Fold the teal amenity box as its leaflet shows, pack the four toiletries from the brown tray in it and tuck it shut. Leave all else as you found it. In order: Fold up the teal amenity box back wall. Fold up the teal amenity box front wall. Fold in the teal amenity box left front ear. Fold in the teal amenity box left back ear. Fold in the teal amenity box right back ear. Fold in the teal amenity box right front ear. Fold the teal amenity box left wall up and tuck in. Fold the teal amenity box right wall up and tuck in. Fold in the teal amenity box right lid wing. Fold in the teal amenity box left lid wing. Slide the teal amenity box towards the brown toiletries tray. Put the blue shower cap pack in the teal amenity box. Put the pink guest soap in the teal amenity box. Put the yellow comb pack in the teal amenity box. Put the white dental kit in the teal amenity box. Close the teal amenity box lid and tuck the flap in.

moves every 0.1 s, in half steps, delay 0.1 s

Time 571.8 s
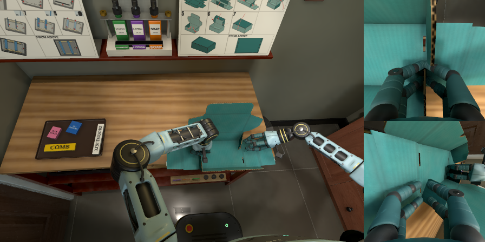C562 R592706335419558494442418496007t519488631i519511631m481511631r481489632e671650274 L532711329500600503400500494000t518506630i519496629m481495630r481508630e473626289

R582496388
R554498358
R529498350
R502500365
R479500394
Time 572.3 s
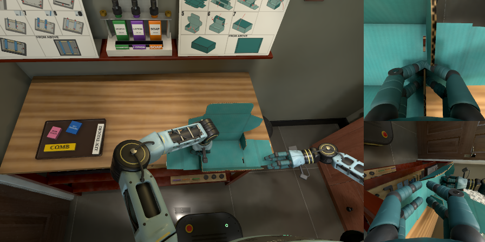C562 R609705311412548495452412496007t519488631i519511631m481511631r481489631e685639254 L532711329500600503400500494000t518506630i519496629m481495630r481508630e473626289

R456500433
R444498469
R448500497
R463500516
R483500531498500501500
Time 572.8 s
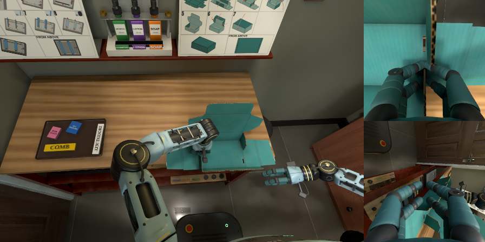C562 R601705297412547495453412496007t519488631i519511631m481511631r481489631e687635250 L532711329500600503400500494000t518506630i519496629m481495630r481508630e473626289

R501498545
R502502557499500496500
R495502567501500489500
R478506568501500481500
R464508561503502472500
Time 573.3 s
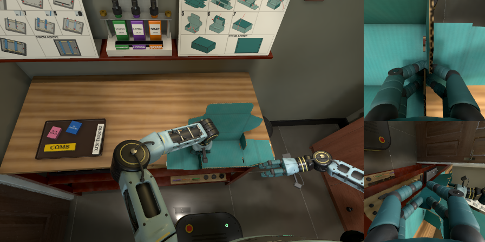C562 R599705308414550494450413497007t519488631i519511631m481511631r481489631e683642257 L532711329500600503400500494000t518506630i519496629m481495630r481508630e473626289

R449502550502502468500
R440490540504502466500
R444484531504500468500
R450486523503502472500m500502500
R452490514503502479500
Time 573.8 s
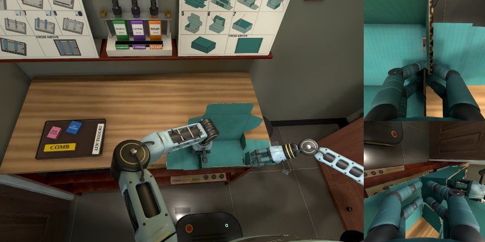C562 R590705318426567495433426495007t519488631i519511631m481509631r481489631e678645266 L532711329500600503400500494000t518506630i519496629m481495630r481508630e473626289

R448494505502502483500
R441498497501500487500i500505502
R439502487499500490500i500505502
R446506483i500505502
R456508480i500504502
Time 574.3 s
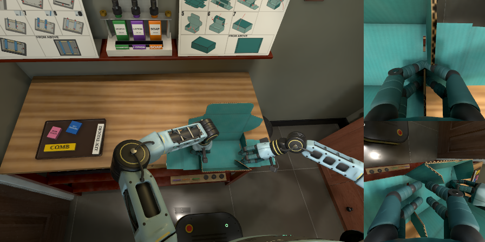C562 R579704319435576496424435495005t519488631i519510630m481511631r481489631e672647274 L531711329500600503400500494000t518506630i519496629m481495630r481508630e473626289

R469506483i500503502
R480506489i500500501
R490504494t500501500i500498499
hold
hold
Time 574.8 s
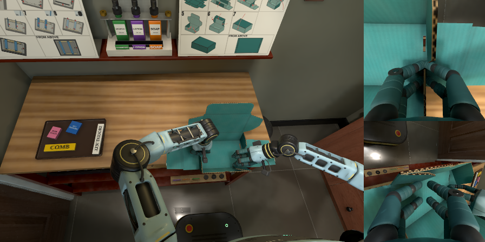C562 R572705316436577496423436495008t518489631i519513632m481511631r481489631e669649276 L532711329500600503400500494000t518506630i519496629m481495630r481508630e473626289

hold
R518480497501500487500
R540460496503502472500
R556438494504502458500t501499500
R555428490503500448500t501493500i500506500m500505500r500494500
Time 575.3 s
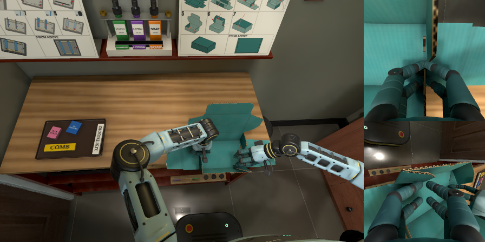C562 R576702315441581496419441495005t518490631i519511631m481512631r481489631e671647276 L531711329500600503400500494000t518506630i519496629m481495630r481508630e473626289

R533432483501500442500t500487500i500514500m500512500r500488500
R508444475503500441500t500489500i500516500
R497468457503500450500i500509500
R499492438504500460500i500502500m500503500
R503508425502500467500
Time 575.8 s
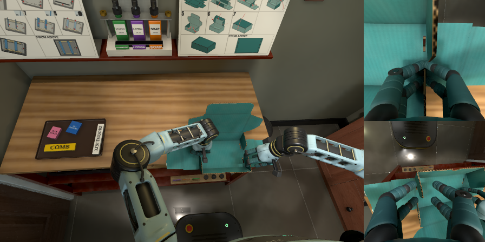C562 R583690310477597499403477494031t519477631i519525631m481522631r481479631e667640285 L531711329500600503400500494000t518506630i519496629m481495630r481508630e473626289

R505518422501498471500e467564498
R504536429500500477500i500499500e462602473
R501550442499500482500e465610460
R501548471e475570467
R498534501
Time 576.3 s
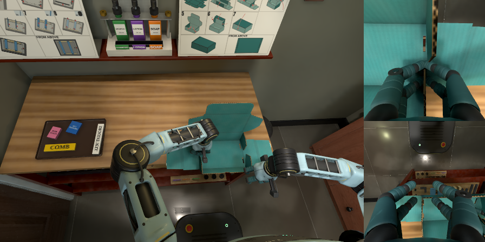C562 R585697294498600500400498494031t519477631i519523631m481523631r481477631e659656282 L531711329500600503400500494000t518506630i519496629m481495630r481508630e472627289

R497516530
R495498545
R496470542
R495450538
R499444560
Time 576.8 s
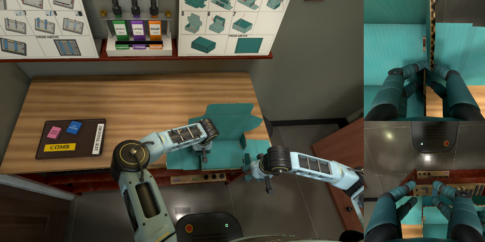C562 R584698299500600500400500494031t519477631i519523631m481523631r481477631e657656283 L531711329500600503400500494000t518506630i519496629m481495630r481508630e473627289

R499454593
R496478629
R494496636
R494504597
R497502546
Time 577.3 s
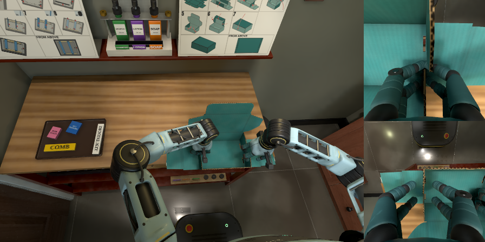C562 R584690321500600499400500494031t519477631i519523631m481523631r481477631e652651290 L531711329500600503400500494000t518506630i519496629m481495630r481508630e473627289

R499502513504500499500
hold
hold
R499520504494500500500
R500540506485500498500t500504500i500496500m500496500r500504500
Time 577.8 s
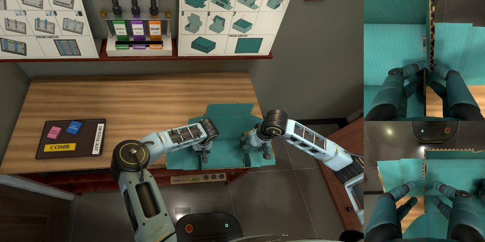C562 R584690327500600500400500494031t519477631i519523631m481523631r481477631e650650292 L531711329500600503400500494000t518506630i519496629m481495630r481508630e472627289

R500564506479500497500t500506499i500491498m500492498r500508498
R499576504479500499500t500504500i500496500m500496500r500504500
R501570502485500500500t500505500i500496500m500496500r500504500
R500554500i500497501m500497501r500502501
R500534500t500504500r500503501
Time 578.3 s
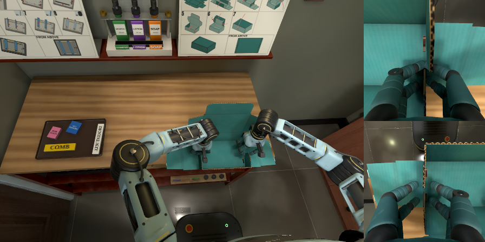C562 R584703327501599487400500494019t519482631i519518631m481518630r481483630e646654291 L531711329500600503400500494000t518506630i519496629m481495630r481508630e472627289

R498520501t500504499i500494499m500495499r500505499
Rt500511496i500483493m500484494r500516494
Rt500504500i500495500m500496500r500504500
Rt500502502i500498502m500499502r500501502
Rt500501500i500497499m500497499r500503499
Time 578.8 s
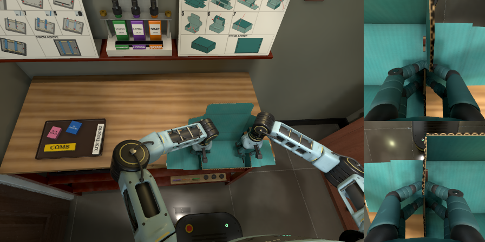C562 R584708327501599486400500494001t519490630i519508629m481509629r481491629e645655291 L531711329500600503400500494000t518506630i519496629m481495630r481508630e472627289

Rt500510494i500483491m500483491r500517491
Rt500518489i500473482m500473482r500528482
Ri500474483m500474483
Ri500475483 L497520497
L499510498
L501502498t500484492i500523486m500523486r500476486
L501500498t500495497i500508496m500508496r500491496
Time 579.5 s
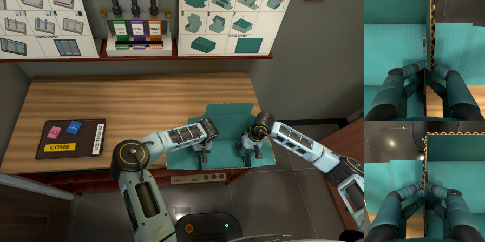C562 R584708327501599486400500494000t519492629i519505629m481507629r481494629e645655291 L531711329500600503400500494000t518506630i519496629m481495630r481508630e473627289

Lt500501500i500499500m500499500r500501500
Lt500503500i500497500m500497500r500503500
Lt500504500i500496500m500496500r500504500
hold
hold
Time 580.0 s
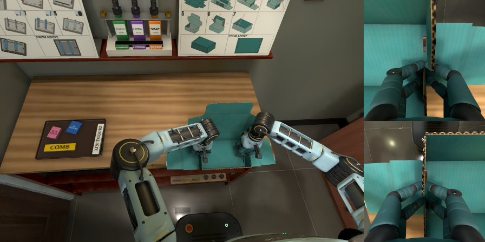C562 R584708328501599486400500494000t519492629i519505629m481507629r481494629e646655291 L532711329500600503400500494000t518508629i519493629m481492630r481511630e472626289

Lt500503501i500498500r500499500
L499498498t500509501i500492501m500493500r500504500
R497504497506502500500 L499490498t500516502i500485502m500488501r500509501
R493508496513502501500 L497482497t500517502i500488502m500489501r500510501
R488512495517500502500 L495474489504500501500t500508501i500492501m500492501
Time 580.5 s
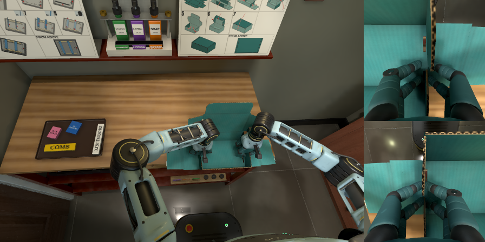C562 R584708328501599487400500494000t519492629i519505629m481507629r481494629e646655290 L532710329500600503400500494016t518517630i519485630m481485630r481516631e472626289

R488514493519500501500 L495470481508500500500t500501500
R490518494515500500500 L497470474t500497500
R494522493511500501500 L505472470i500499500
R497524495506500500500 L523476477e505482505
R501524496 L540480488e527490516
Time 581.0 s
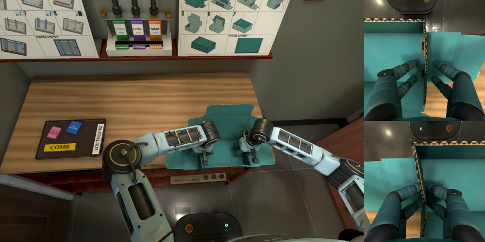C562 R581709327500600499400500494000t518493628i519506629m481507629r481494629e647656289 L531704325500600507400500494030t518523631i519478631m481478631r481522631e468623287

R505520497t501514492m500474483r500525483 L547480498e532492519
L541476500
L522456498
L498438492500502494500t500499500m500501500r500499500
L461438477498502468500t500491497i500513496m500513496r500487496
